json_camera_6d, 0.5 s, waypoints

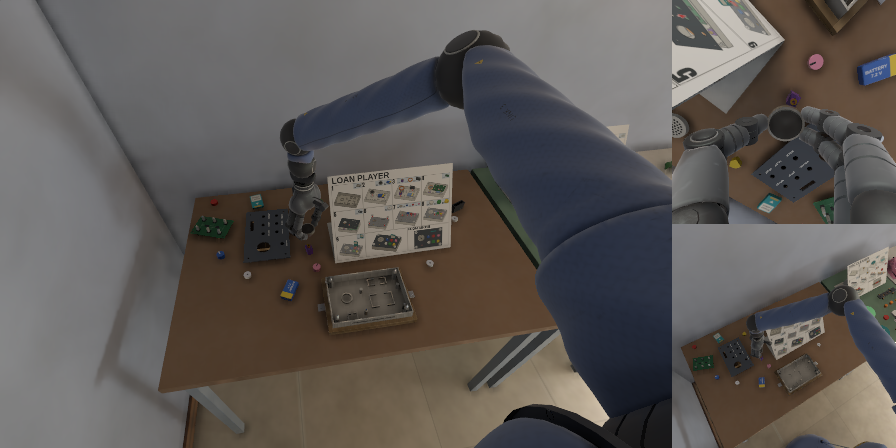R -95 11 1089, 0 67 74, -66 56 -51, 41, tips 0 -32 176, 15 31 178, -15 32 178. Base. Camera 922, 0 -67 -74
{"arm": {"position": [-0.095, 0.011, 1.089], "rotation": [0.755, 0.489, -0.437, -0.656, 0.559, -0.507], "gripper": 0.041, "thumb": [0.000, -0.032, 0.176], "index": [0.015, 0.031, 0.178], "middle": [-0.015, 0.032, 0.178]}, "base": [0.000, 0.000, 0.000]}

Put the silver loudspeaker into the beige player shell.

{"arm": {"position": [-0.032, 0.117, 0.979], "rotation": [0.895, 0.331, -0.298, -0.446, 0.653, -0.613], "gripper": 0.026, "thumb": [0.000, -0.018, 0.172], "index": [0.015, 0.020, 0.175], "middle": [-0.015, 0.019, 0.175]}, "base": [0.000, 0.000, 0.000]}
